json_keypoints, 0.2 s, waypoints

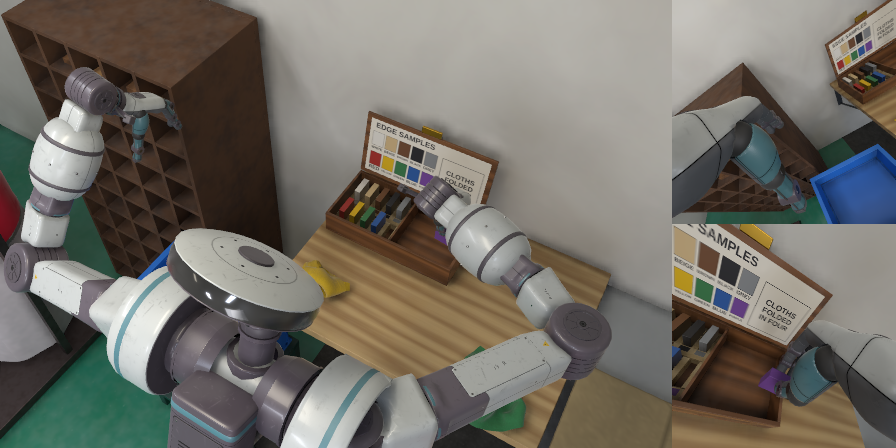R 784 -85 171, 1 0 -100, 98 -19 1, 13, tips 21 40 153, 30 72 154, 6 74 154. L 481 609 392, 0 0 -100, -100 0 0, 119, tips 21 14 152, 30 -130 154, 6 -130 154. Base. Camera -326 -427 1524, 54 34 -77, 52 -85 -1
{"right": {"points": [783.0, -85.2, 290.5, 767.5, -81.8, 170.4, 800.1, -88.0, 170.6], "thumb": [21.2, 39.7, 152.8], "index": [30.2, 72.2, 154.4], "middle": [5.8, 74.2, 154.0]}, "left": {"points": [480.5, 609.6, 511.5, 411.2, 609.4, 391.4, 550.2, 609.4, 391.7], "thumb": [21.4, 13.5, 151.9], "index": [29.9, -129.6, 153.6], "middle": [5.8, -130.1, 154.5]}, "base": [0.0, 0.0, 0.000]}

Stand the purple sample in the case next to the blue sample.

{"right": {"points": [779.4, -71.0, 290.5, 770.2, -69.2, 170.4, 790.2, -69.7, 170.6], "thumb": [23.5, 55.7, 148.2], "index": [29.7, 61.0, 150.5], "middle": [6.1, 69.6, 152.3]}, "left": {"points": [481.6, 610.2, 511.2, 412.0, 610.1, 391.2, 551.0, 610.1, 391.1]}, "base": [0.0, 0.2, 0.000]}
